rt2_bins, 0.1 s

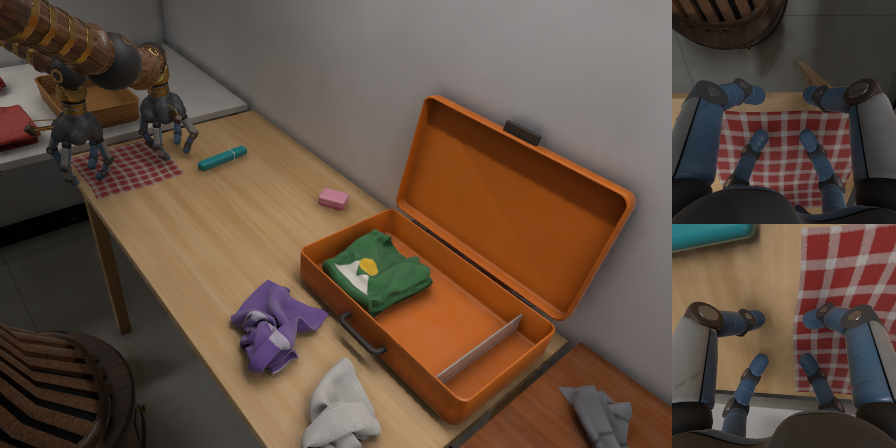R 620 275 26, 9 0 -100, -71 70 -6, 70, tips 0 -45 178, 44 0 179, 0 44 179, -45 0 179. L 360 273 24, -9 0 -100, -71 70 6, 70, tips 0 45 179, 45 0 179, 0 -45 179, -45 0 179. Base. Camera 100 -1089 850, 53 59 -61, 78 -62 8

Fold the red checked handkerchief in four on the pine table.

0 128 128 128 128 128 128 164 128 128 128 128 128 128 128 128 128 128 128 128 128 128 128 128 128 128 164 128 128 128 128 128 128 128 128 128 128 128 128 128 128 128
